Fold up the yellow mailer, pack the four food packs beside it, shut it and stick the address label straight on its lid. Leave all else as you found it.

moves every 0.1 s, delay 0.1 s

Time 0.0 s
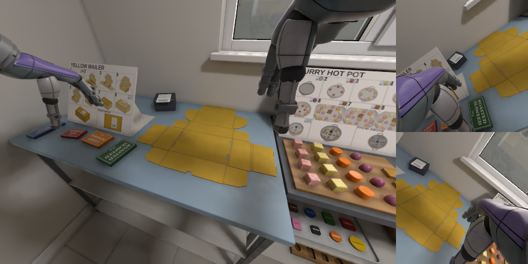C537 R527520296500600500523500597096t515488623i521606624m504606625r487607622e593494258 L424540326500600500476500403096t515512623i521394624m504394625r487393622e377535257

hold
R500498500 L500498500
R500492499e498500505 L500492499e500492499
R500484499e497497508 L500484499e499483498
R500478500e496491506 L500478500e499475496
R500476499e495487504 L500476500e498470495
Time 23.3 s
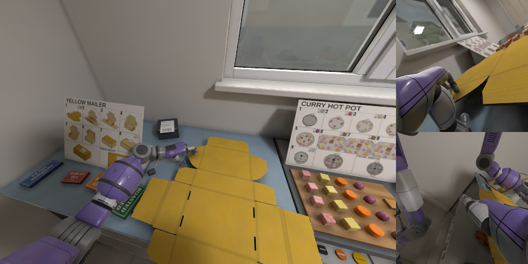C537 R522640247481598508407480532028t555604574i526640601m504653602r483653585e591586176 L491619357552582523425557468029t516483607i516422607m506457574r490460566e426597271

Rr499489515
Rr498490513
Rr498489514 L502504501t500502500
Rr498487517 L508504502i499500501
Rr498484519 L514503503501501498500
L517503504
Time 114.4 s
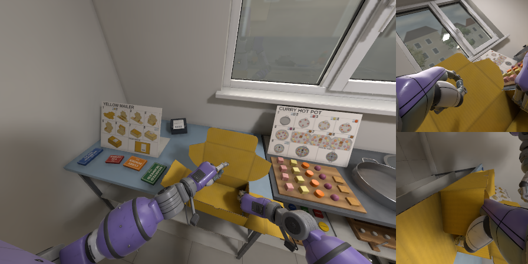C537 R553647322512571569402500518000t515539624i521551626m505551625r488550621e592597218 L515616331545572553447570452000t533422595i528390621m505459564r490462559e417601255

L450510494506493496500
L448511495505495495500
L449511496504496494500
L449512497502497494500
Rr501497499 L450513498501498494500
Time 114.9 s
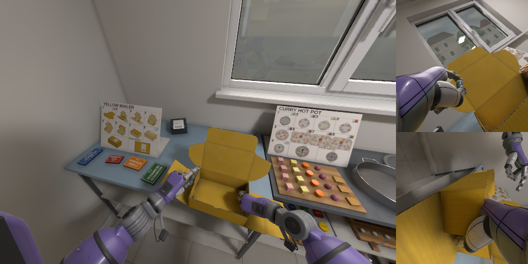C537 R552647322512571569402500518000t515539624i522551626m505551625r488550621e592597218 L487620329545562565459579454000t533422595i528390621m505459564r490462559e413601227

L449514500500499494500
L451516501499500494500
L451520501498501495500
L455525501497503497500
L462532501497506499500
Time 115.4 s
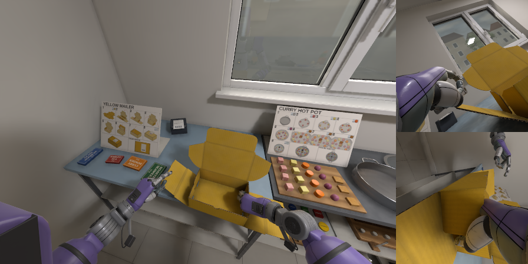C537 R552647322512571569402500518000t515539624i522551626m505551625r489550621e592597218 L461628328551557565468582453000t533422595i528390621m505459564r490462559e408596221

L476535501498508502500
L495536501500510505500e503506525
L507529500501509506500e507508520
L507515500
L502503500
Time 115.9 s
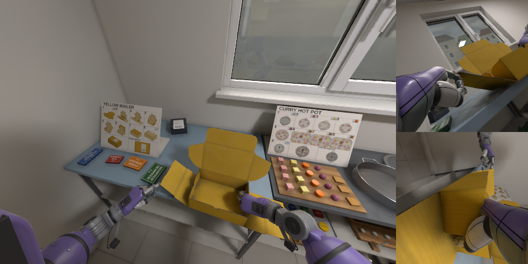C537 R552647322512571569402500518000t515539624i522551626m505551625r489550621e592597218 L452646327557560556458580457000t533422595i528390621m505459564r490462559e406597232

hold
hold
Rt504530485r500497499 L507491501498507503500
L513481502496513505500
L516477504496515505500
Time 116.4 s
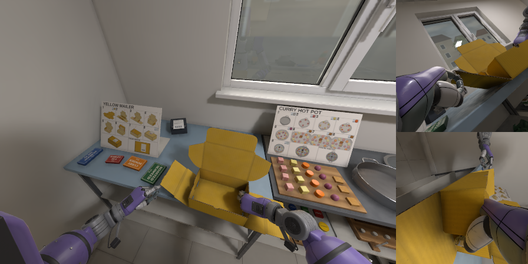C537 R552647322512571569402500518000t515539624i522551626m505551625r489550621e592597218 L453645327558562552453578459000t533422595i528390621m505459564r490462559e404595234

L518478505496516506500
L519479505495515507500
L518482504495513507500
L511489502497508505500i500501501
hold
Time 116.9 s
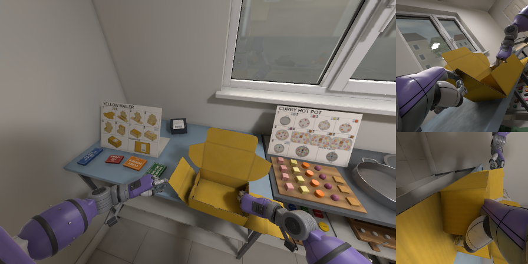C537 R552647322512571569402500518000t516539624i522551626m505551625r488550621e592597218 L463634329561573530435568468000t533422595i528391621m505459564r490462559e393583248

Li501500500
Li501499500
hold
Lt500506508i499499500m500501504
Lt497528524i496501501m500500523r500503514
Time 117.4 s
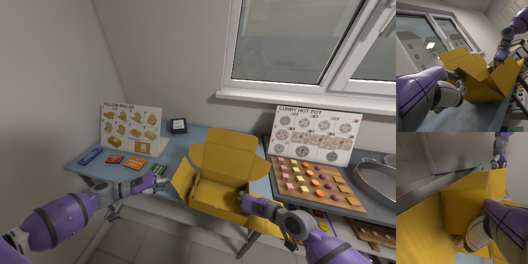C537 R552647322512571569402500518000t516539624i522551626m505551625r488550621e592597218 L464633329561574528433567469000t533422595i529391622m505459564r490462559e392582250

Lt491556531i494502502m499474553r499491545
Lt485577520i494504502m499441554r497453561
Lt486556508i496503501m499443535r498436547
Lt490538497m500463509r499447518
Lt495517496m500482500r499475500
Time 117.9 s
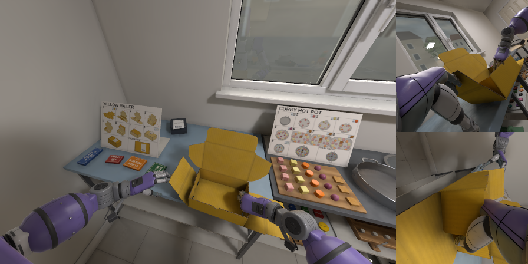C537 R552647322512571569402500518000t516539624i522551626m505551625r488550621e592597218 L464633329561574528433567469084t518500626i522395624m504407626r488414624e392582250

Lm500490499r500486497
L501500500t499499500i500502501m500501500r500496498
L506495502499505503500t500491501i500511501m500511500r500505499
L513489505498511508500t500485501i500516501m500512500r500512500
L516486507497514511500t500487500i500513500m500512500r500513500
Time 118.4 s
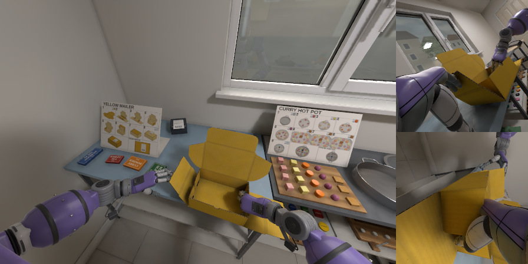C537 R553647322512571569402500518000t516539624i522551626m505551625r488550621e592597218 L466632329560576524429564472087t515505624i521403626m504404625r488402621e392581252

L518485507497515511500t500489500i500505500m500510500r500511500
L519485507497515511500t500495500i500505500m500505500r500505500
L521486507497515511500t500496500i500502500m499500500r500503500
L522489504498514507500t500493500i500504500m499500500
L524494501499512502500t500487500i500506500m500503500
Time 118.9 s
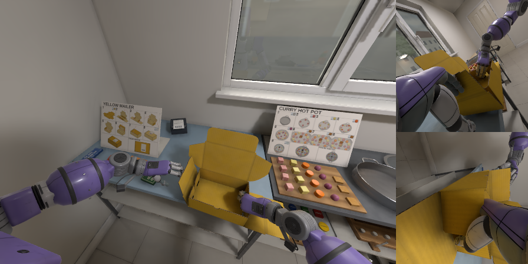C537 R552647322512571569402500518000t516539624i522551626m505551625r488550621e592597218 L476625332547588505412547491063t515492624i521414625m504413625r488414621e393572271

L525497499500512499500t500501500i500501500m500502500
L525498498500512498500t500504500m500501500
L526501498500513498500
L525505499500514499500
L524508499500514501500t500501500i500496500
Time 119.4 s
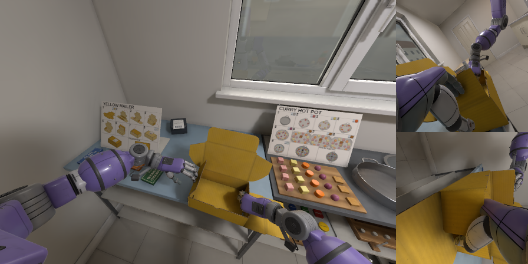C537 R553647322512571569402500518000t516539624i522551626m505551625r488550621e592597218 L489624331548587494413549512058t515490624i521419625m504416625r488414621e403576281

L523512498501512505500
L519514497503508509500i500494500
L515516497504504512500i500495500
L511517498504502515500
L508517499505503517500i500501500
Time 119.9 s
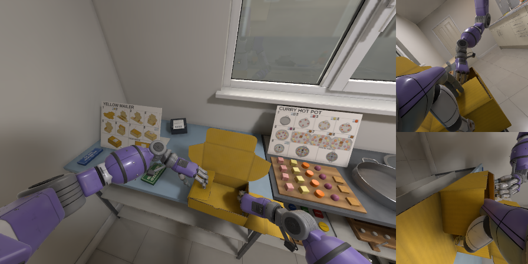C537 R552647322513571569402500518000t516539624i522551626m505551625r488550621e592597218 L497630330537592489411538527060t515490624i521414625m504417625r488414621e415578289

L504512500504502513500
L502506500i500502500m501499501
Lm501499501
hold
Lt500499500i500502500r500501500
L501504502504500502500t500495500i500506500r500505500
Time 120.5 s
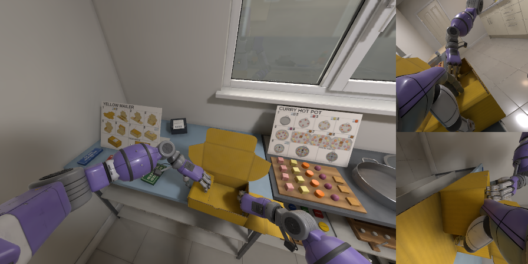C537 R552647322513571569402500518000t516539624i522551626m505551625r488550621e592597218 L499635329520598493407521530061t515491624i521415625m504415626r488414621e418577293

L502509503509500504500
L502511505511499505500t500496500i500501500m499500500r500505500
L501512506511498503500t500496500i500499500r500505500
L500510507511499502500t500496500r500505500
L499510506511499501500r500505500
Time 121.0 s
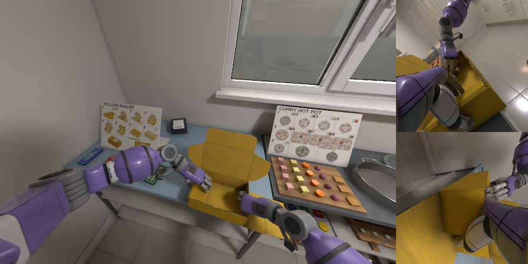C537 R552647322513571569402500518000t516539624i522551626m505551625r488550621e592597218 L499639332515599508406512532054t515485624i521417625m504415626r488421621e417577292

Ri497478489m500493496r500498499 L499508506510499500500t500496500r500505500
L499507506510499500500t500496500r499505500
L499506507510499499500r499499500
L499506507510499498500t500496500
L499506507510500499500r500498500
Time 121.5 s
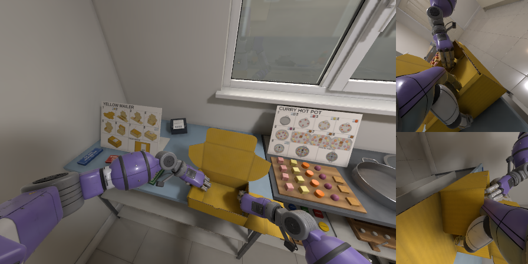C537 R552647322513571569402500518000t516539624i521551626m504551625r488550621e592597218 L499643336514595527405505532049t515480625i521417625m504415626r487426622e415578290

L499505507510500499500t500496500
L499504506510500499500t500497500
L499503506510499498500t500496500i500501501
L500502507510499498500t500497500
L500502506510500499500t500497500i500501500
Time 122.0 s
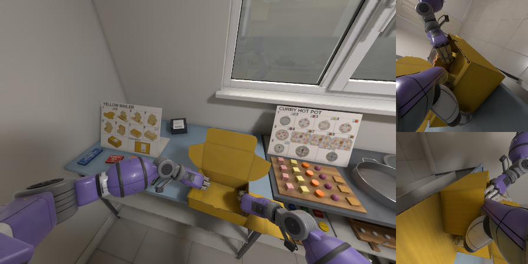C537 R552647322513571569402500518000t516539624i521551626m504551625r488550621e592597218 L499645339517588544405502532045t515475625i521415625m504415626r487424622e413579287

L500501506509500499500t500497500i500499500
L499501505506500498500t500497500
L499501503504500499500t499497500
Lt499497500i499499500
L499502501
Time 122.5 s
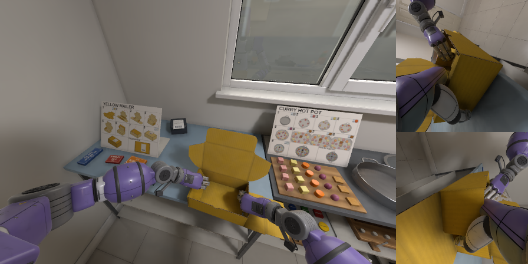C537 R552647322513571569402500518000t516539624i521551626m504551625r488550621e592597218 L498645342519581556405500532042t515470625i522412626m504415626r487424622e411580285

L498504502t500497500
L498504502i500499500
Lt500497500
Lt500497500r500501500
Lt500497500
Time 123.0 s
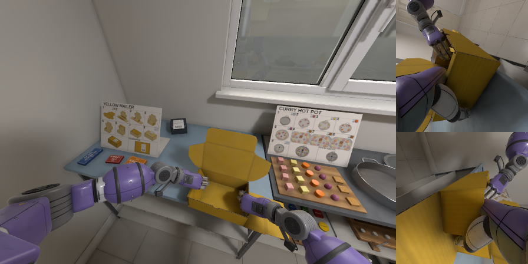C537 R552647322513571569402500518000t516539624i521551626m504551625r488550621e592597218 L498646343519581556405500532039t515466625i521410626m504415626r487423622e411580285

Lt500497500i500499500r500501500
Lt500497500
Lt500497500r501500500
Lt500497500
L500500501t500496498i500503500m500502499r500494500
L500499501t502484493i500510500m500506499r500495500
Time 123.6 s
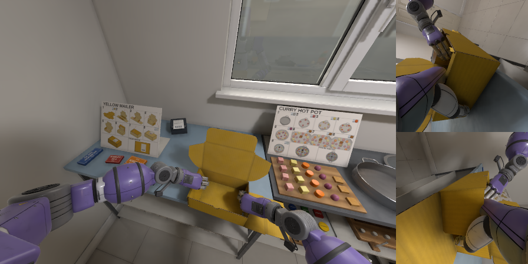C537 R552647322513571569402500518000t516539624i521551626m504551625r488550621e592597218 L498646343519581556405500532035t515462625i521409626m504414626r488422622e411580285

Lt503474487i500517500m500510498r500497500
L501498500t504473486i500517499m500510498r500501500
L502498499t504474487i500513499m500508499r500505500
Rt502529485i497477488m501494496r500499500 Lt504473487i500510498m500506499
L503498498t504473487m500505500r500505499
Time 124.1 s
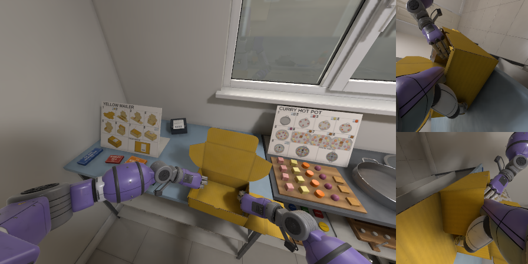C537 R552647322513571569402500518000t516539624i521551626m504551625r488550621e592597218 L497646343517581556405499531016t515454622i521423625m504425624r487421622e411580284

Lt504473487i499507499m500505500r500505499
Lt504473486i499507499m500505499
Lt504471486i499508499m501506499r500503500
Lr500503500
L504499498499502497500t503479490i500504499m500504499
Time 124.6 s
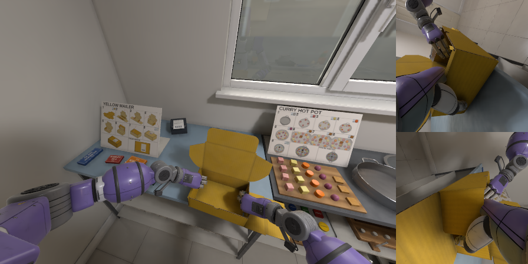C537 R553647322513571569402500518000t516539623i522551626m505551624r488550622e592597218 L497646343516581556405498531010t515452623i520426625m504427624r487427621e411580285

L503502498498502495500t502484493i501500500m500502500r500500501
L502504499498501493500t502487495i500498500m500501500r500498501
L501506499498501493500t501489496i500496500m500501500
L500509500499502493500t501490496i500498500m500499500
L498511501499502494500t501490496i500499500m500499500
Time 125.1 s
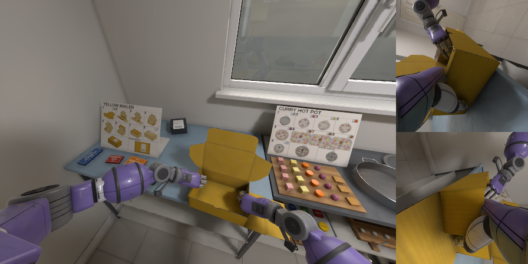C537 R553647322513571569402500518000t516539623i522551626m505551624r488550622e592597218 L497646344522581554405506530014t515454624i521424625m504426625r487426622e411581284

L497513501499502494500m500501499
L496516502499502494500t501489496i500499500
L496517502500503495500t502489496r500501500
L495517502500503496500t502489496m500502500
Lt501489496m500502500
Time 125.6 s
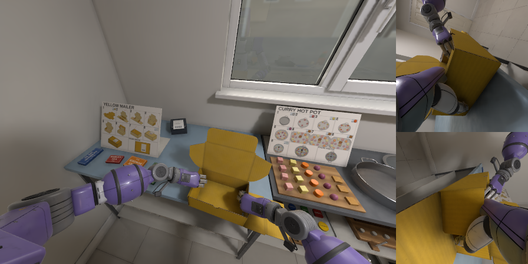C537 R552647323513571569402500519000t516539623i522551626m505551624r488550622e592597219 L497646345528580553406513531019t515457625i521422625m504424625r487425622e412583284

hold
Rt502529486i497476488r500498499
L496518501
L498518500t500490497
L499518500
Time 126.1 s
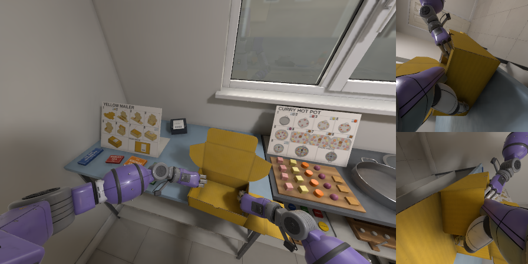C537 R552647323513572569402500519000t516539623i521551626m505551624r488550622e591597219 L498646345528580553406511533020t516457625i521422625m504424625r487425622e412582284

hold
hold
Li500499500
hold
hold
L498513500499501499500t502479492i500505500m500504499
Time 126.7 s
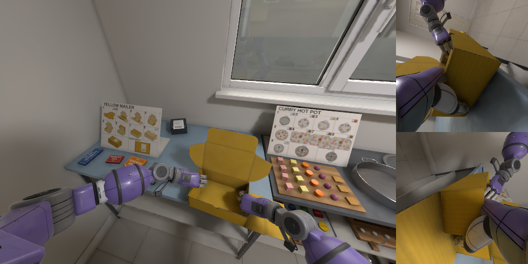C537 R552647322513572569402500519000t516539623i521551626m505551624r488550622e592597219 L498647345528580553406512532022t514459626i521421625m504424625r487425622e412583284

L499509500500501502500t504469486i500511499m500507499r500502499
L501506500501502503500t505465482i500514498m500509498
L502503499502503503500t505466483i500512498m500508498r500505499
L504499499503504504500t505466483m500507498
L505496498504504504500t504467484e500493506
